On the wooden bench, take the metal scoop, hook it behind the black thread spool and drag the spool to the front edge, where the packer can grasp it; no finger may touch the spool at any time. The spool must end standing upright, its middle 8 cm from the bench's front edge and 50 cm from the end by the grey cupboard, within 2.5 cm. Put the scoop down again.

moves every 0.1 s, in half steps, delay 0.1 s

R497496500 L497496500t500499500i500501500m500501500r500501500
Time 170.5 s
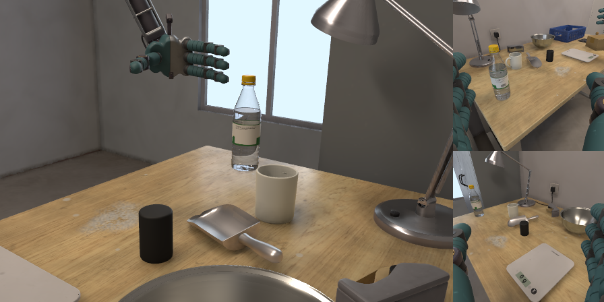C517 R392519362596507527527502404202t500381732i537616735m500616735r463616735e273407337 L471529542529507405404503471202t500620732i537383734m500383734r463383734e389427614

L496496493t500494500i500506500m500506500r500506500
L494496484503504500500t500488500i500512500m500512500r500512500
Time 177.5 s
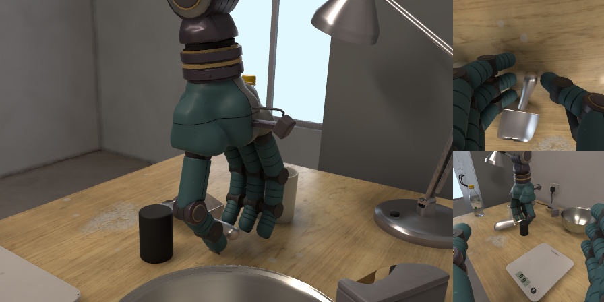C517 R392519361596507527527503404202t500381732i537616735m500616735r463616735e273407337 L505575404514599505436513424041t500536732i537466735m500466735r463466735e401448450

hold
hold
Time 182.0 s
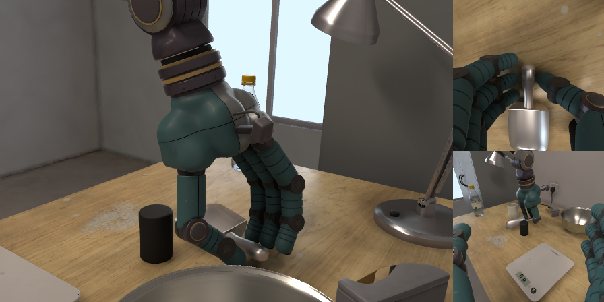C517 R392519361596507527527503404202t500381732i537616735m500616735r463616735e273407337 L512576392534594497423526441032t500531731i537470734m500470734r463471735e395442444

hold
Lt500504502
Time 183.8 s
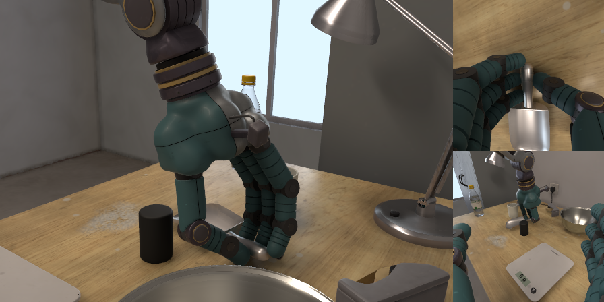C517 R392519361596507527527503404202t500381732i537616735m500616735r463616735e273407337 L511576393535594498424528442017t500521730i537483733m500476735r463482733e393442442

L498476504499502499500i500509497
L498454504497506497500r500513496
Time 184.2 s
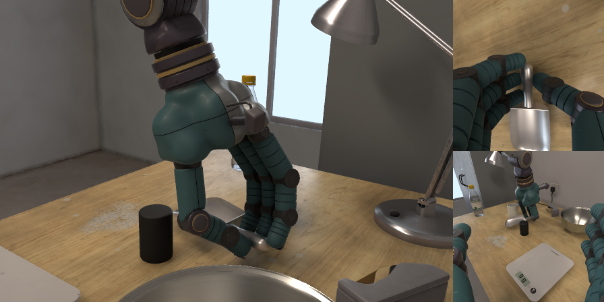C517 R392519361596507527527503404202t500381732i537616735m500616735r463616735e273407337 L511569393538592494422528444017t500521730i537483733m500476735r463482734e392432443

L492420509485524492500
L487430506482526492500
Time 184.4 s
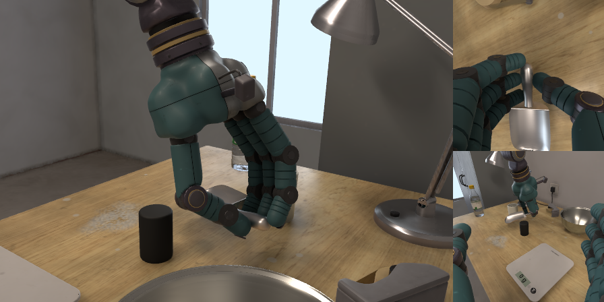C517 R392519361596507527527503404202t500381732i537616735m500616735r463616735e273407337 L511563393540591488420529448017t500521730i537483733m500476735r463482734e391425445

L485442508479526492500
L483452508478528493500
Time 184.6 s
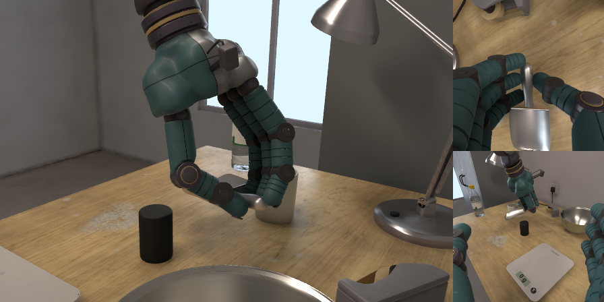C517 R392519361596507527527503404202t500381732i537616735m500616735r463616735e273407337 L509556393543588478416529454017t500521730i537483733m500476735r463482734e393413452

L483456508476526494500
L487460506478524496500
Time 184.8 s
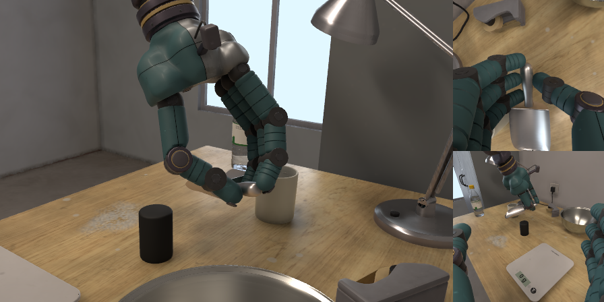C517 R392519361596507527527503404202t500381732i537616735m500616735r463616735e273407337 L508552393544584468413530460017t500521730i537483733m500476735r463482734e397405463

L487462504479522497500
L488466505477520499500
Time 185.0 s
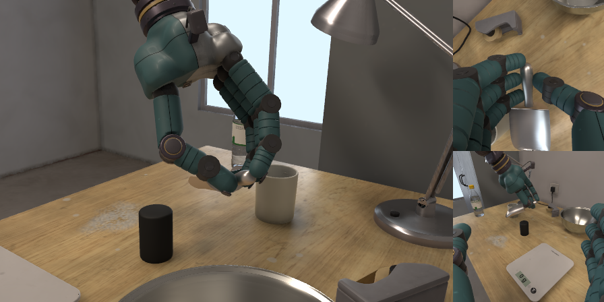C517 R392519361596507527527503404202t500381732i537616735m500616735r463616735e273407337 L506548393543580459411530465017t500521730i537483733m500476735r463482734e404400476

L488468505477516499500
L490468507477516499500
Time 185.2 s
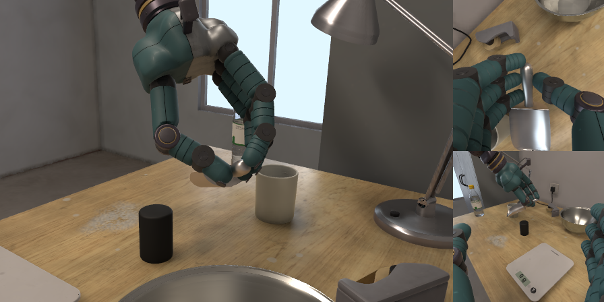C517 R392519361596507527527503404202t500381732i537616735m500616735r463616735e273407337 L504545393542576451410529468017t500521730i537483733m500476735r463482734e409399489

L487468504476516500500
L490468507476514500500
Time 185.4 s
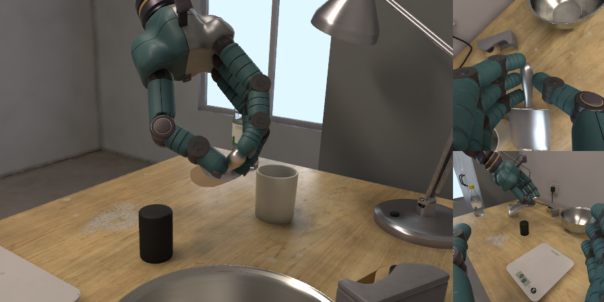C517 R392519361596507527527503404202t500381732i537616735m500616735r463616735e273407337 L502541392540571442409528471017t500521730i537483733m500476735r463482734e416403508

L490468507473512500500
L486468505472510498500
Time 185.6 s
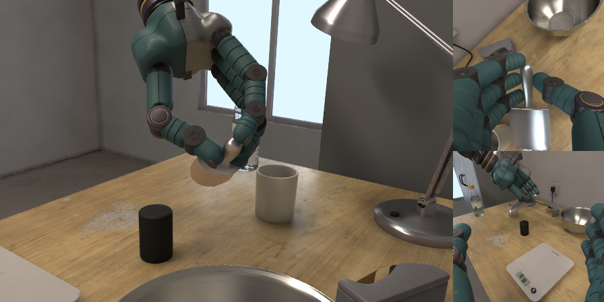C517 R392519362596507527527503404202t500381732i537616735m500616735r463616735e273407337 L501538392539568437408527473017t500521730i537483733m500476735r463482734e418405514

L484468506469508498500
L481464503466506498500
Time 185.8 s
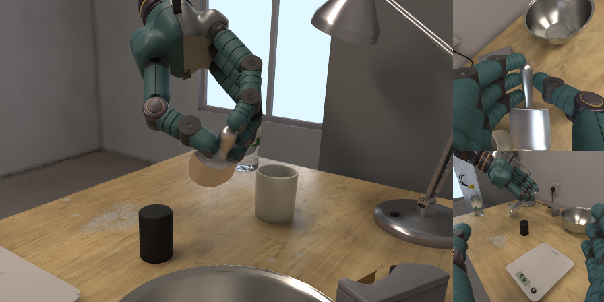C517 R392519361596507527527503404202t500381732i537616735m500616735r463616735e273407337 L500535392538561431407526473017t500521730i537483733m500476735r463482734e422411526

L480462505462500497500
L479460503459494496500
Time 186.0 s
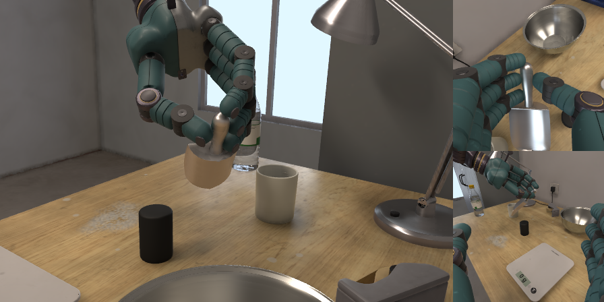C517 R392519361596507527527503404202t500381732i537616735m500616735r463616735e273407337 L498531392538553424408525471017t500521730i537483733m500476735r463482734e424419538

L477464502458488495500
L477466499459486494500e498660582
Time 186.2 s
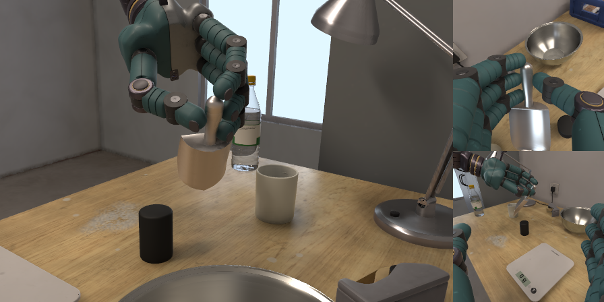C517 R392519362596507527527502404202t500381732i537616735m500616735r463616735e273407337 L495526391542543420409522465017t500521730i537483733m500476735r463482734e425431550

Re503506500 L477470499464482492500t500477490m500520493r500513494e493656558
L476472497466478493500e491654538
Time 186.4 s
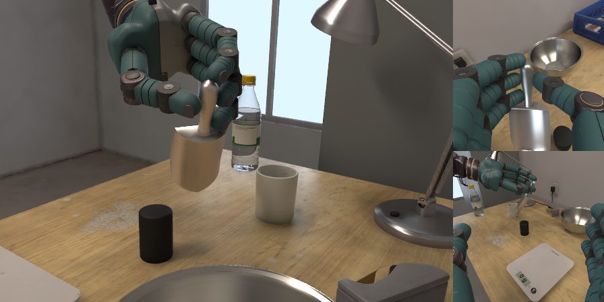C517 R392519362596507527527503404202t500381732i537616735m500616735r463616735e273407337 L493522391549529418413520455017t500521730i537483733m500476735r463482734e425449561

L476474497466474492500e489650518
L478482496468474491500
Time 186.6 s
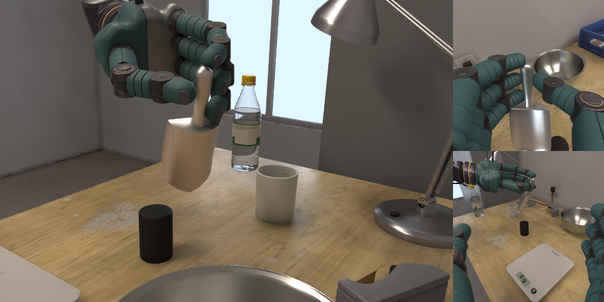C517 R392519362596507527527502404202t500381732i537616735m500616735r463616735e273407337 L491519391555522420417518448016t500521730i537483733m500476735r463483733e425456562

L479484495469474490500
L479486495472472487500
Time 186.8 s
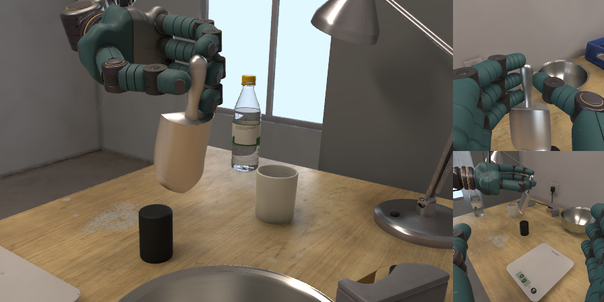C517 R392519362596507527527502404202t500381732i537616735m500616735r463616735e273407337 L489516391565510425424514437016t500521730i537483733m500476735r463483733e423474562

L479486495475470487500
L478492493475470487500
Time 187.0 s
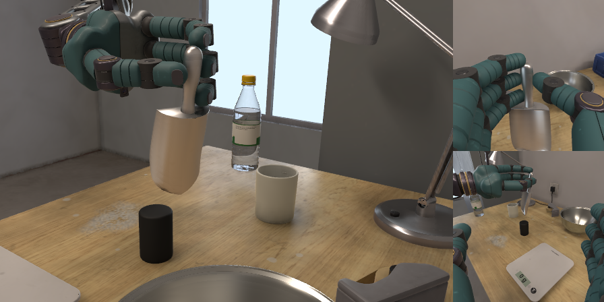C517 R392519362596507527527502404202t500381732i537616735m500616735r463616735e273407337 L488514390571503429430513430016t500521730i537483733m500476735r463483733e422480560

L479500492478472487500
L482512495482474489500
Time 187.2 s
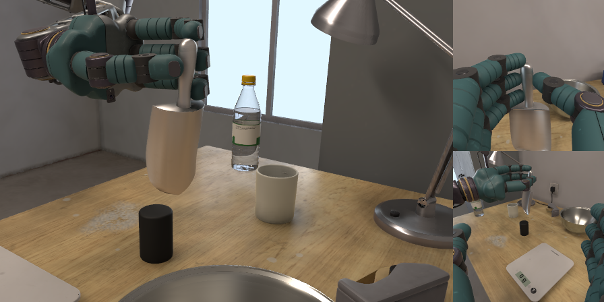C517 R392519362596507527527502404202t500381732i537616735m500616735r463616735e273407337 L486513390577495437438510422016t500521730i537483733m500476735r463483733e421490555

L487528498486482491500
L490542498490488495500
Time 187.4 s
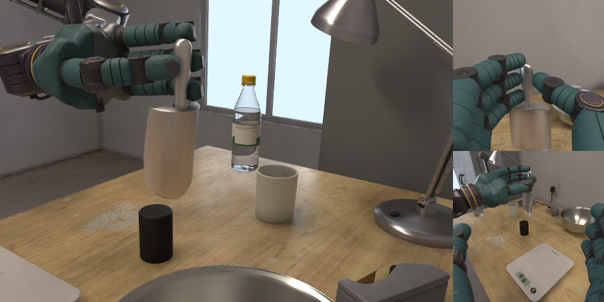C517 R392519361596507527527503404202t500381732i537616735m500616735r463616735e273407337 L485513390582489444445508417016t500521730i537483733m500476735r463483733e419500549

L496540501
R500496503 L497524500
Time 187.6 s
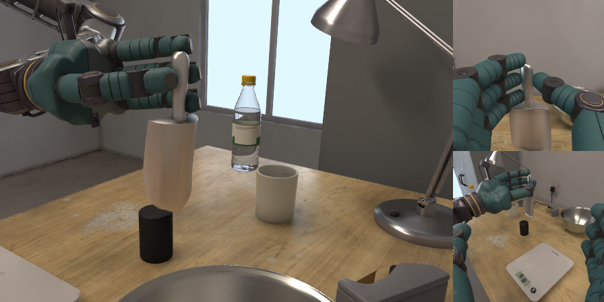C517 R392519361596507527527503404202t500381732i537616735m500616735r463616735e273407337 L484519389584486447448506415016t500521730i537483733m500476735r463483733e416508544

L501508504
hold
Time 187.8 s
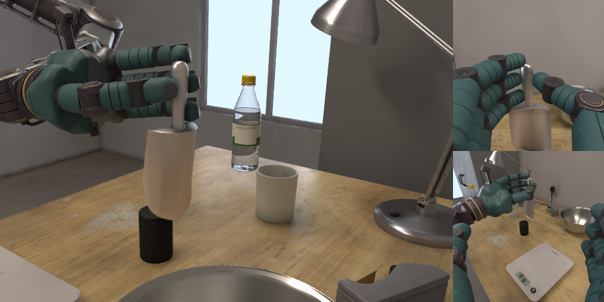C517 R392519361596507527527503404202t500381732i537616735m500616735r463616735e273407337 L484520389584486448448506415016t500521730i537483733m500476735r463483733e416508543

hold
L499498501
hold
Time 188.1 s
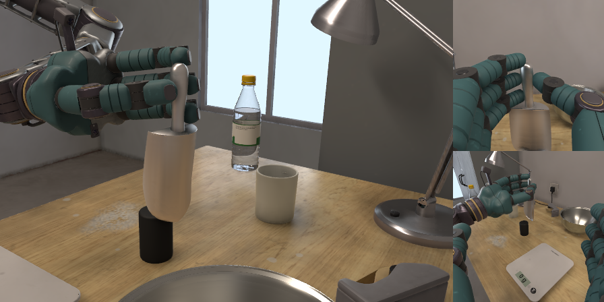C517 R392519361596507527527503404202t500381732i537616735m500616735r463616735e273407337 L484520389584486447448506415016t500521730i537483733m500476735r463483733e416508543

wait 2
L499498501
hold
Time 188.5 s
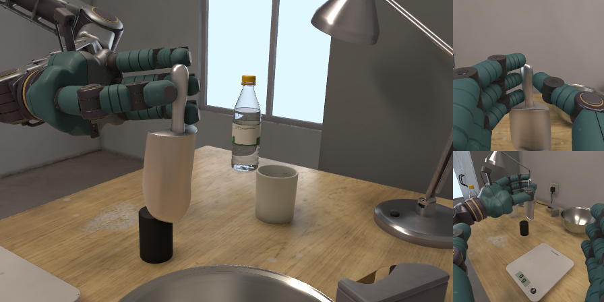C517 R392519361596507527527503404202t500381732i537616735m500616735r463616735e273407337 L484521389584486448448506415016t500521730i537483733m500476735r463483733e416508543

hold
hold
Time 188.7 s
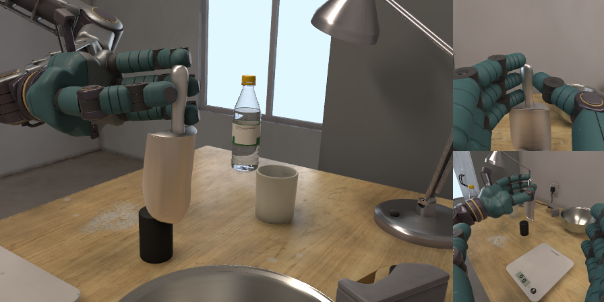C517 R392519361596507527527503404202t500381732i537616735m500616735r463616735e273407337 L484521389584486448448506415016t500521730i537483733m500476735r463483733e416509543

L500502503
L497512503499500499500
L496534504500502497500e486526496
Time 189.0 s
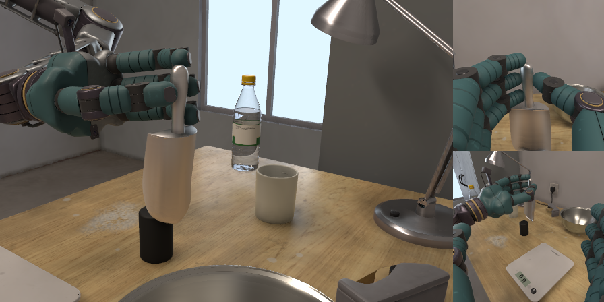C517 R392519361596507527527503404202t500381732i537616735m500616735r463616735e273407337 L484521389584486448448506415016t500521730i537483733m500476735r463483733e416509543

L493552507499502496500m500520492e482534498
L489556512499502496500e482532500
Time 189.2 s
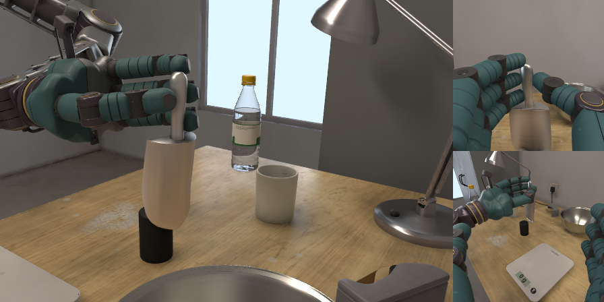C517 R392519361596507527527503404202t500381732i537616735m500616735r463616735e273407337 L484526389584485447447507415016t500521730i537483733m500476735r463483733e413513543

L482550513e483528502
L478532520
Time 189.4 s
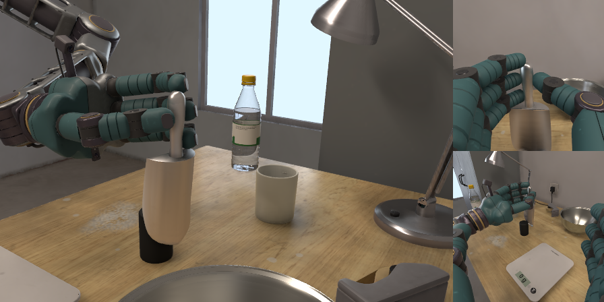C517 R392519361596507527527503404202t500381732i537616735m500616735r463616735e273407337 L482532390583484447447507416016t500521730i537483733m500476735r463483733e412516544

L473516524500502500500
L469504528
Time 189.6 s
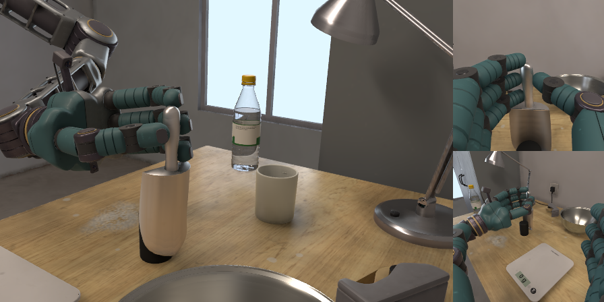C517 R392519361596507527527503404202t500381732i537616735m500616735r463616735e273407337 L481535392583483446447507416016t500521730i537483733m500476735r463483733e411516544

L469498531500500500500
L463496533
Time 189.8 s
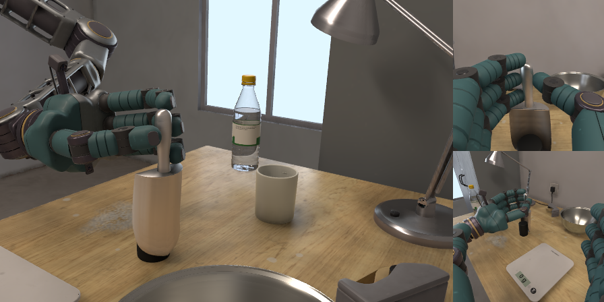C517 R392519361596507527527502404202t500381732i537616735m500616735r463616735e273407337 L477536395582483446446507416016t500521730i537483733m500476735r463483733e410517549

L460496539
L451496544
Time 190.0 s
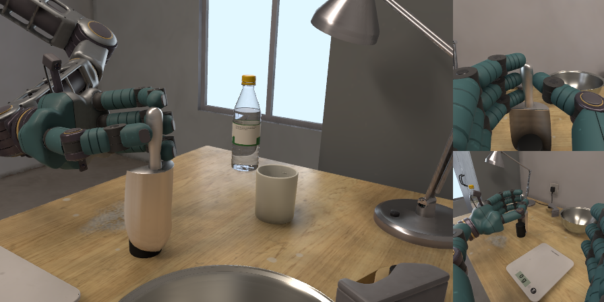C517 R392519361596507527527503404202t500381732i537616735m500616735r463616735e273407337 L474536397582484446446507416016t500521730i537483733m500476735r463483733e409517550

L448496550
L443496551e479514543
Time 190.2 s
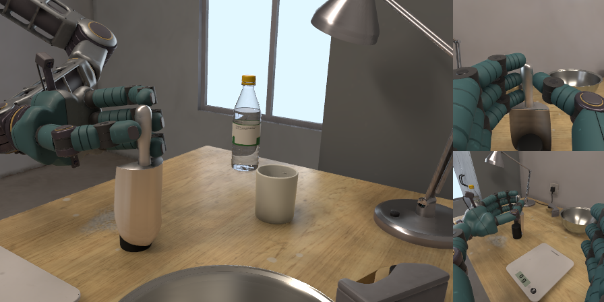C517 R392519361596507527527503404202t500381732i537616735m500616735r463616735e273407337 L469536402583484446446507416016t500521730i537483733m500476735r463483733e408518554

L445494552
L443496551
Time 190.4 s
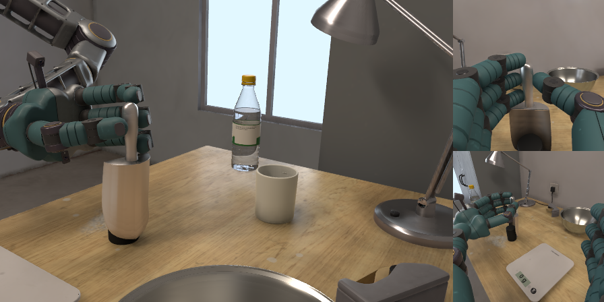C517 R392519361596507527527503404202t500381732i537616735m500616735r463616735e273407337 L463536407583484446446507416016t500521730i537483733m500476735r463483733e406518559

L443494551
L443496551
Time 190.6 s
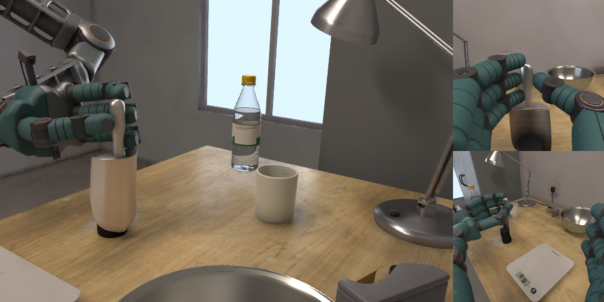C517 R392519361596507527527503404202t500381732i537616735m500616735r463616735e273407337 L457536412582484446446507416016t500521730i537483733m500476735r463483733e404519564

L445496549
L448496547
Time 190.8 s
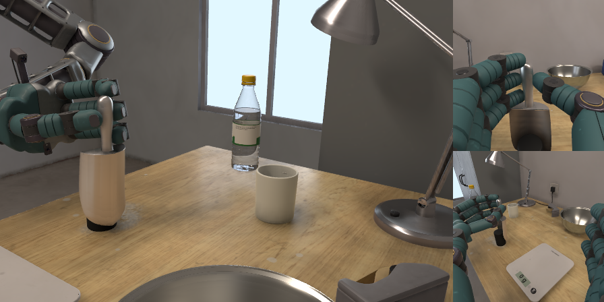C517 R392519361596507527527503404202t500381732i537616735m500616735r463616735e273407337 L451536417582484446446507416016t500521730i537483733m500476735r463483733e402519569

L452496543
L460496536
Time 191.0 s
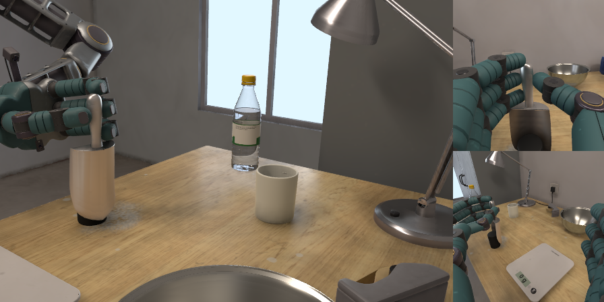C517 R392519361596507527527503404202t500381732i537616735m500616735r463616735e273407337 L446536422582484446446507416016t500521730i537483733m500476735r463483733e400520573

L470498530
L479496519
